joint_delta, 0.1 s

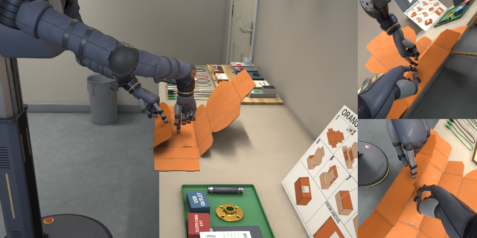R joints 67 10 -94 59 76 -68 -35, 546 -53 885, -2 -53 -85, 6 85 -53, 0, tips 33 78 95, 25 108 122, 5 40 64, -10 38 59, -22 38 54. L joints 7 29 -50 111 -5 -53 41, 432 62 870, 18 -8 -98, -91 36 -19, 0, tips 32 -78 95, 29 -115 120, 6 -40 64, -10 -37 59, -22 -37 55. Torso joints 835. Base. Camera 524 -1393 1505, 1 92 -40, 100 0 3

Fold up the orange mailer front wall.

R496487496474503496487500t500500500i503508498m500500500r500500499l500500500 L527489491460543482481500t500500500i500504502m500500500r500500500l500500500 T499
